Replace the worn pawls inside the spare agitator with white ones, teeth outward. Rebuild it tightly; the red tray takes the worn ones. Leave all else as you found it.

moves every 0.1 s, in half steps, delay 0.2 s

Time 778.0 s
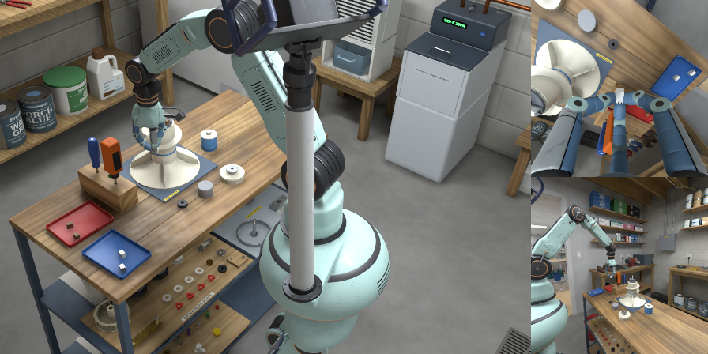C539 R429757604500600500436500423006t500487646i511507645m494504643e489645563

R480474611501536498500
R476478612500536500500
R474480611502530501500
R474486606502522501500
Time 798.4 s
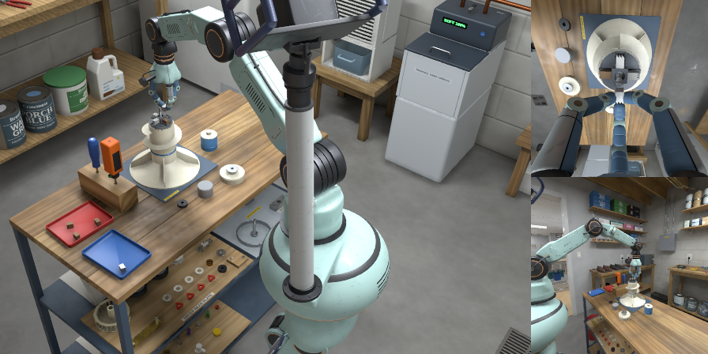C539 R433757655498600498460502591007t500487646i512507646m493504644e486667592

R499518497
R497516497
R498514499
R500512500
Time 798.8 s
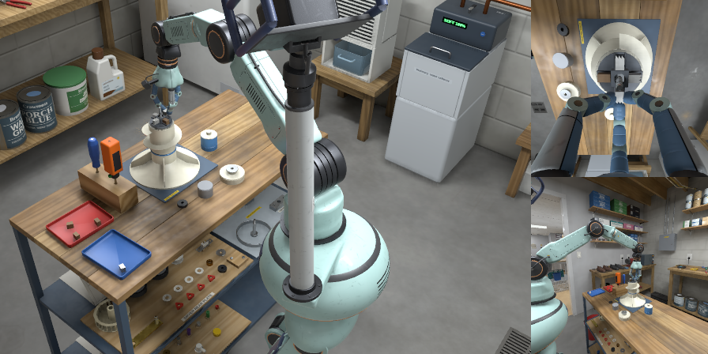C539 R433761655495600494461503592007t500487646i512506646m493504643e486669594

hold
R500502500m501499499
hold
hold
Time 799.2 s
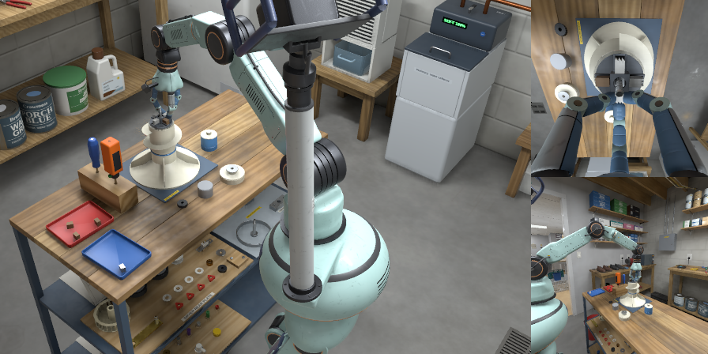C539 R433764655495600494461503592007t500487646i512506646m493504643e486669594

Rt500505498i496495497
Rt500499500i499500500m501500500
Rt500498500i502501500m498501500
Rt500496500i504502500m496502500
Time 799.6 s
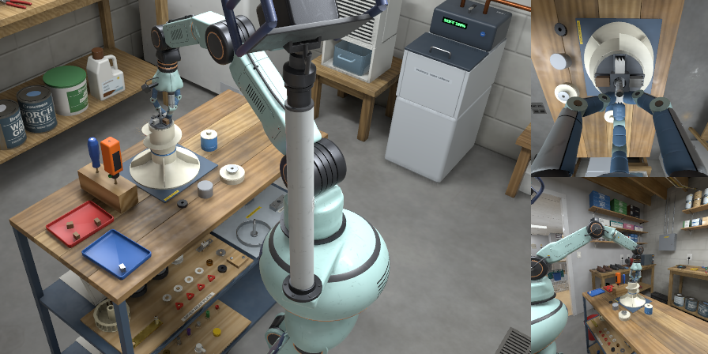C539 R433764655495600494461503592007t500486646i512506646m493504643e486669594

Rm496502500
hold
Rt500499500i502501501m496503502
Rt500499500m495503502
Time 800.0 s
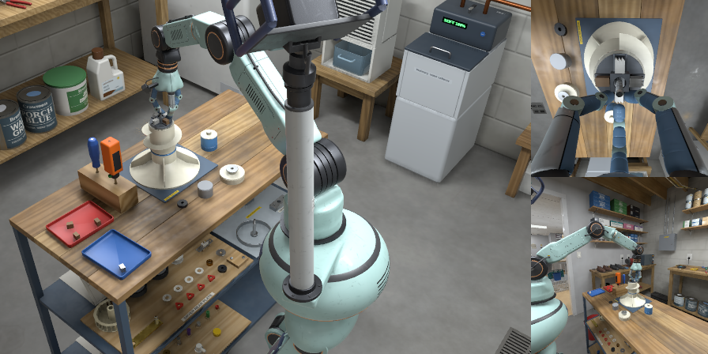C539 R433764655495600494461503592015t500482646i515508646m490505643e486669594

R500492500t500498500i501501500m495503502
R500480500i501501500m496502502
R506474496500516500500
R516478489501542498500
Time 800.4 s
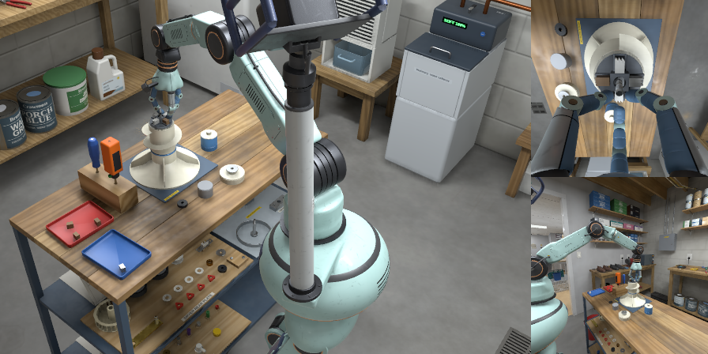C539 R433763655495600494461503592021t500481646i516509646m485508645e486669594

R520482485502566496500m499501500
R518488484502586496500
R512492483502598496500
R506494481500600496500
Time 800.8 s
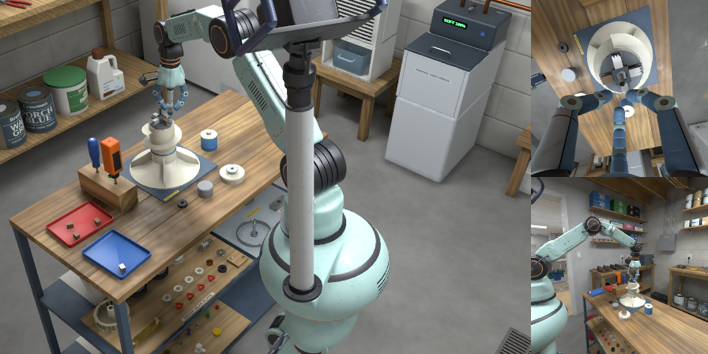C539 R436758652495600497498503600023t500480646i517510646m483509646e488663591

R500494480498600495500
R494494478498600495500
R489498476498588495500
R484498476499566497500
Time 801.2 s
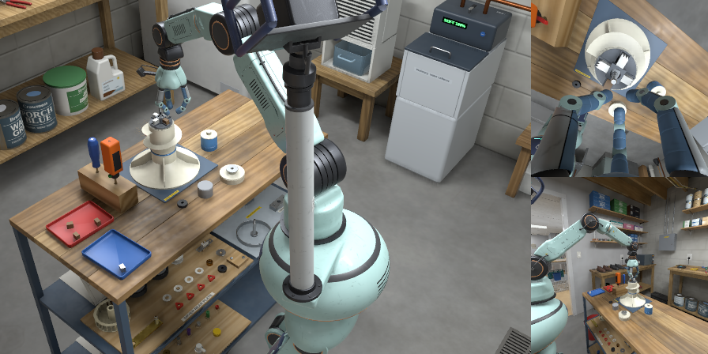C539 R437757648498600500568501573023t500480646i517510646m483510646e489659587

R487498484501540498500
R494498493500516500500
hold
R500500500
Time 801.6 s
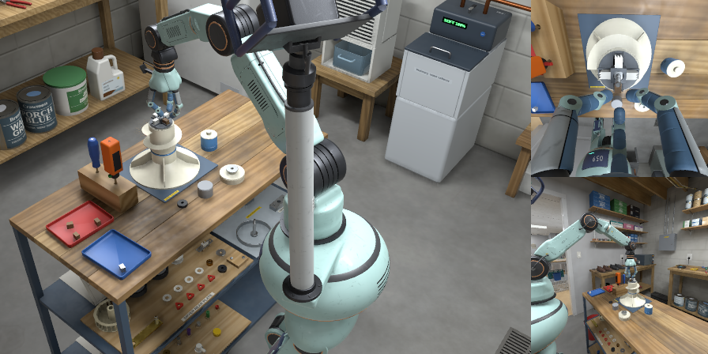C539 R434756644500600501592500538023t500480646i517510646m483510646e488658584

hold
hold
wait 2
R500510500
R498522499
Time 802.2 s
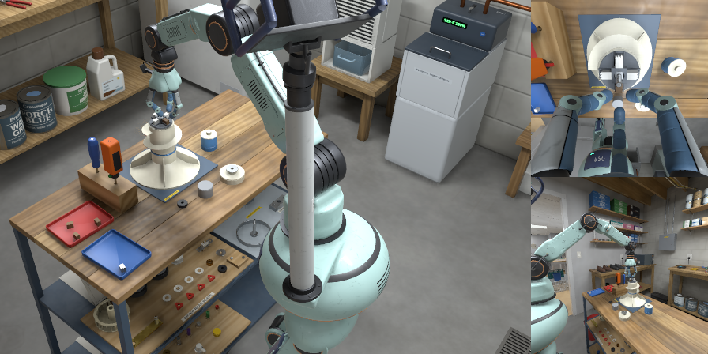C539 R434756644499600500592500538023t500480646i517510646m483510646e488658584

R496526498
R499526497
R501522498
R500518500500498500500
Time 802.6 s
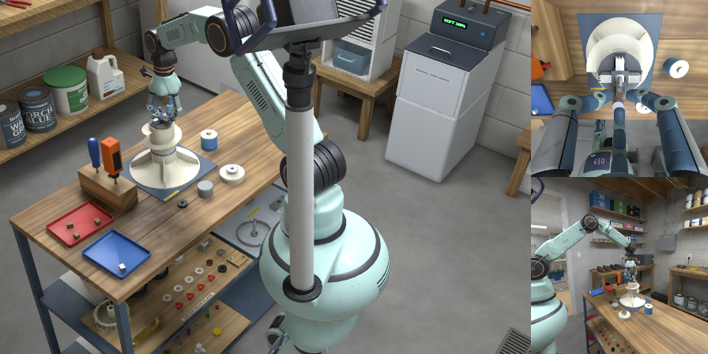C539 R434760644500600500592500538023t500480646i517510646m483510646e487659585

R500510500
hold
R500500500
Rt500504500i496498500m504498500
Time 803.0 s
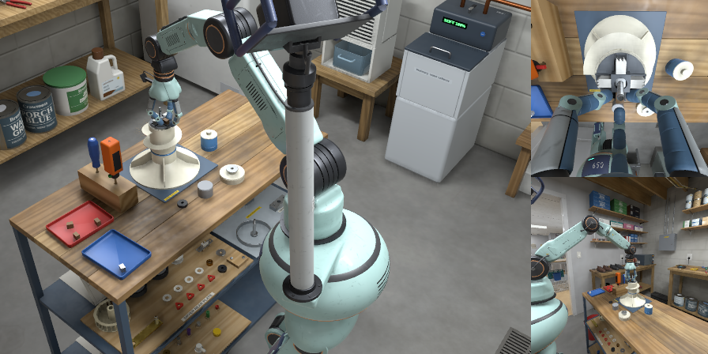C539 R434764644500600500592500539023t500480646i517510646m483510646e486661586

hold
Rt500504500i496498500
Rt500501500
Rt500504498i494497497m506497497
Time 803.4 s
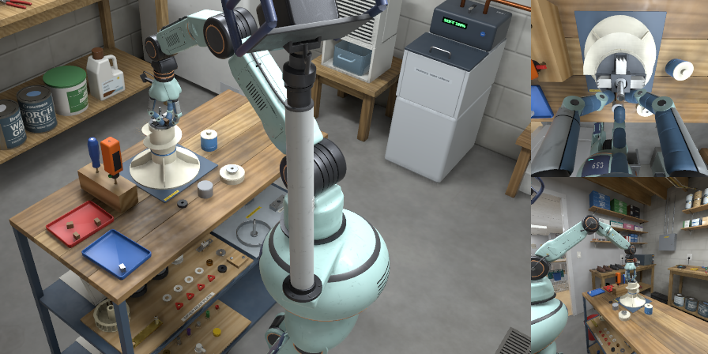C539 R434764644500600500592500539017t500483646i514508647m486508646e486661586

Rt500508496i489494494m510494494
Rt500510495i487492492m512493493
hold
Rt500506498i491492495m505497498
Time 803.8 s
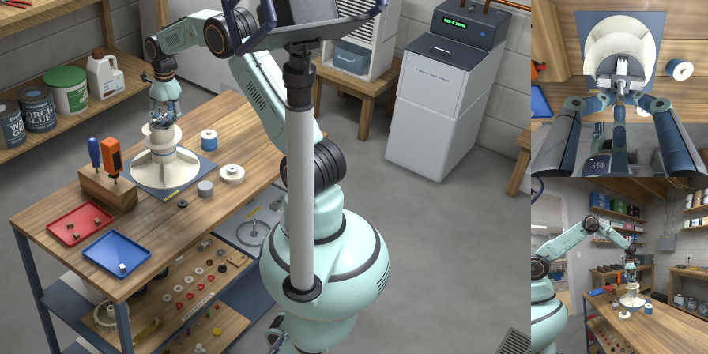C539 R434764644500600500592500539008t500486645i511508645m492505643e486661586

Rt500504498i494493496m502499499
hold
R500498500t500505498
R500486500m503498499
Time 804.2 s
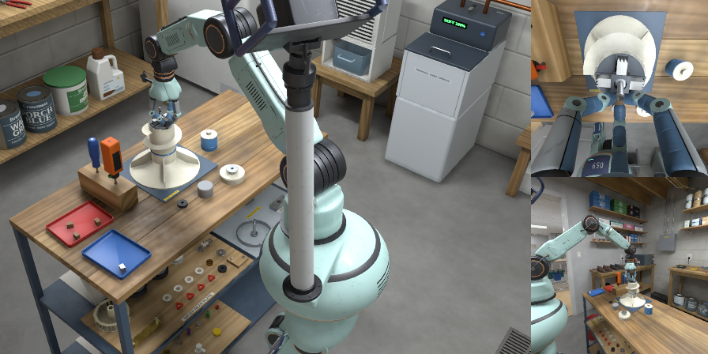C539 R434764644500600500592500539008t500486645i511508646m492505644e486661586

R498468499
R496444494
R489430484500496500500
R466440457499476497500
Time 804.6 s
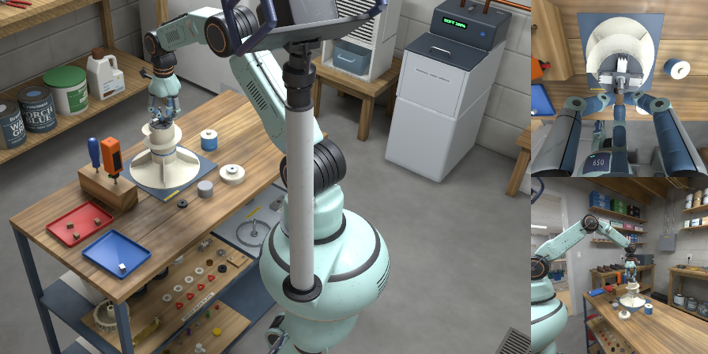C539 R433759643499600500592500539008t500486645i511507646m492505644e486659585

R441460429499452497500
R433476419500424500500
R436484422500404500500i494493496m504498498
R440488426500394500500t500507497i492492495m505497497
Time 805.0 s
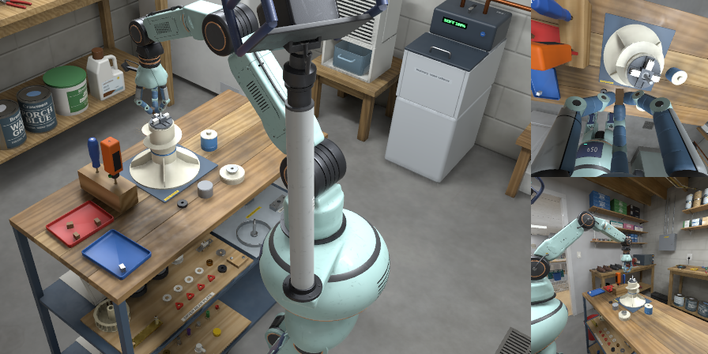C539 R424747632500600500579500562008t500486645i511507646m492505644e486655578

R443488430498392499500t500508496i491491494m506497496
R442490432498392499500t500509496i490491494m507496496
R442496432499392502500
R446504433499392502500m506497497
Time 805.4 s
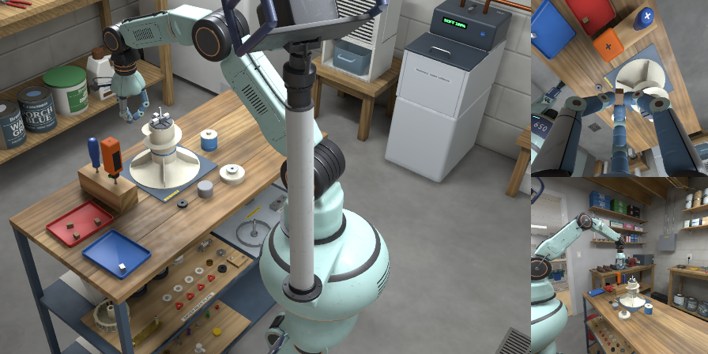C539 R411744616500600501510499600007t500486645i511506645m493505643e481654570

R448510438498394499500
R451518442498392499500
R454526445499392502500
R457536449499392502500
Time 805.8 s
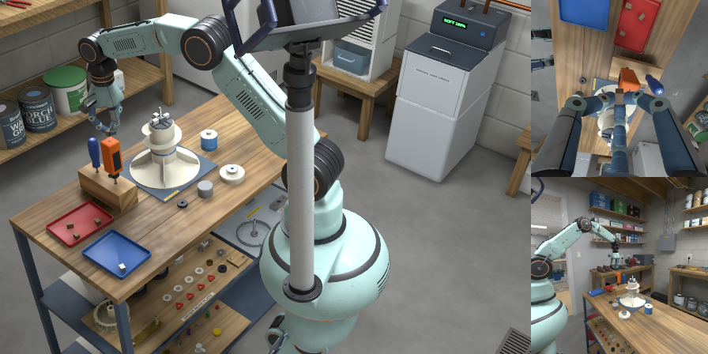C539 R399746601501600500433500574007t500486645i511506646m493505643e475657565

R460542452500392500500
R463552454500392500500
R464558458499392502500
R467566462499392502500i491490493m505496496
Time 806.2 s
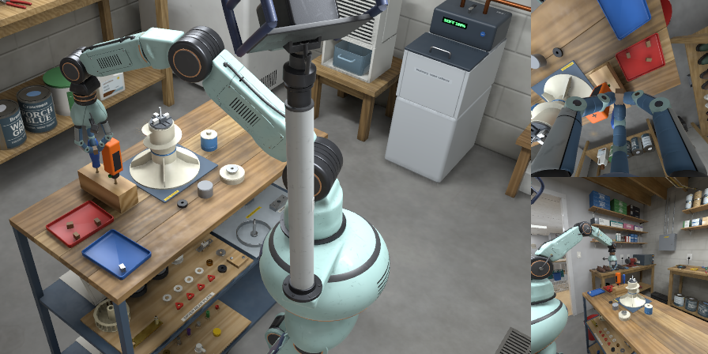C539 R390754590501600500400501500007t500486645i511506646m493505643e468663561

R470574463500392500500
R471580466500392500500
R471584466499396502500
R468592462501408503500
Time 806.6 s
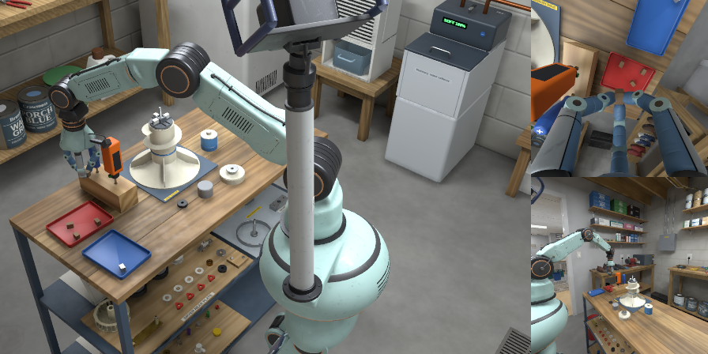C539 R383769581501600500432500427007t500486646i511506645m493504643e460671558

R468598462501428503500
R475596472500458500500
R485586485500484500500t501509495m504497497
R494566493
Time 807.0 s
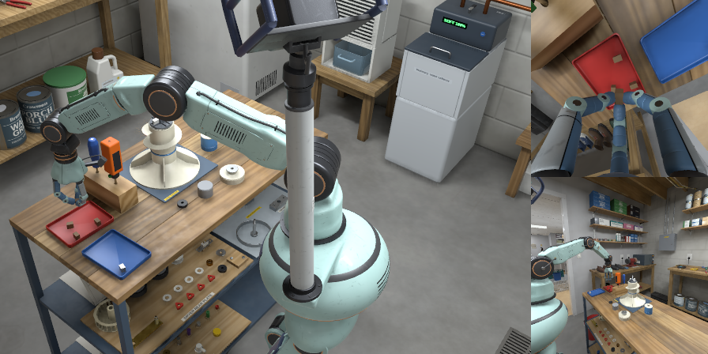C539 R376790573501600500488500401007t500486646i511506645m493504643e452685556

R500544500
R502522501t501508496i493492495m502498499
R500508500t501507497i494493496m500500501
Rt501507497
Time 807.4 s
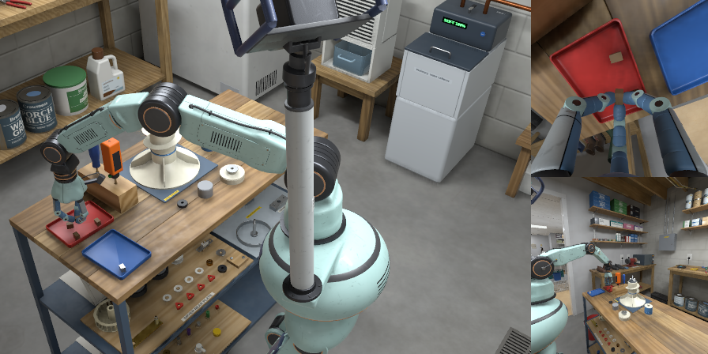C539 R375803572501600500492500400007t500486645i511506645m493504643e448696555

R500500500t501507497
Rt501507497m501499499
hold
hold
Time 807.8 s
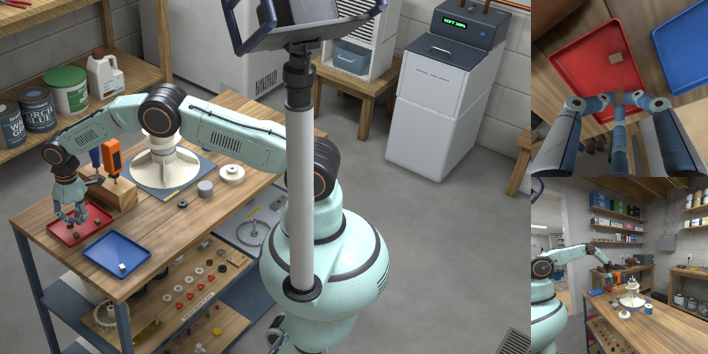C539 R375804572501600500492500400008t500486646i511506646m492505644e448697555

R500516500
R497530501
R497534501
R500528500t501505498i496494497
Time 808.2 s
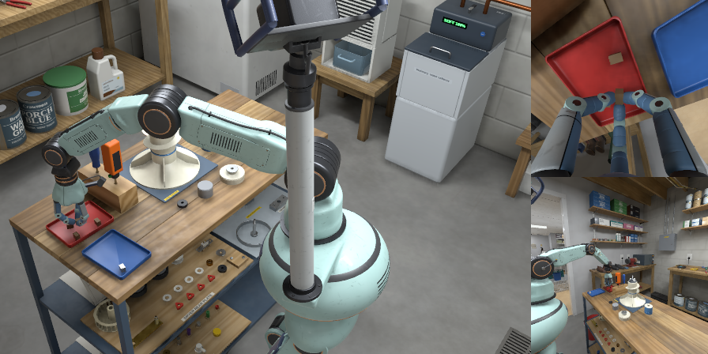C539 R375806572501600500492500400008t500486646i511506646m492505644e448698555

R500516500t500502499i498498499
R500506500t500499500i501501500m499501500
Rt500497500i503502500m497502500
Rt500497500m497502500
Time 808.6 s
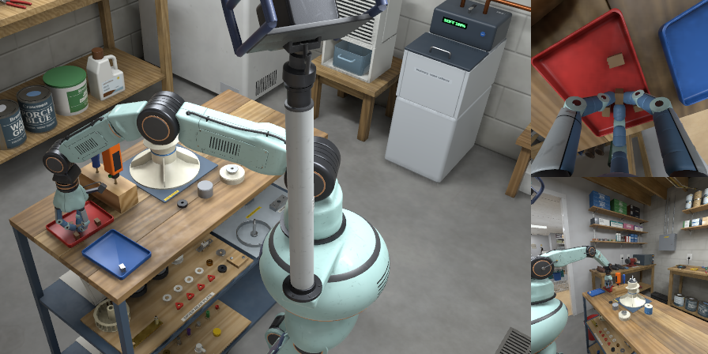C539 R375811572501600500492500400009t500485646i512507646m492505644e447702556

hold
Ri502501500m497502501
Rt500498500i502501500m496502502
Ri502501501m495503503
Rt500498501i502501501m496502502
